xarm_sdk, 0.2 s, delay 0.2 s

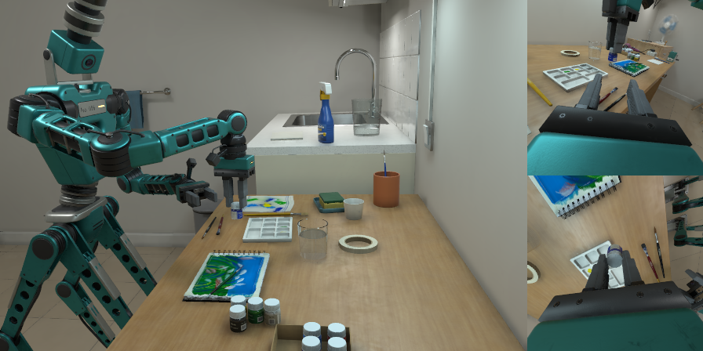R 554 -164 110, -1 0 -100, -98 20 1, 27. L 430 -26 78, 63 -78 0, -78 -63 0, 46. Camera 796 -1256 451, -15 96 -24, 99 14 -5
right.set_servo_cartesian([553.7, -164.2, 110.5, 179.7, 0.0, -101.7])
right.set_gripper_position(247)
left.set_servo_cartesian([430.3, -26.2, 78.3, -51.4, -89.8, -179.8])
left.set_gripper_position(417)

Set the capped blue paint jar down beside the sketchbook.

right.set_servo_cartesian([607.7, -218.0, 83.0, 180.3, 0.1, -109.7])
right.set_gripper_position(205)
left.set_servo_cartesian([429.3, -24.6, 78.2, -33.5, -89.7, -197.8])
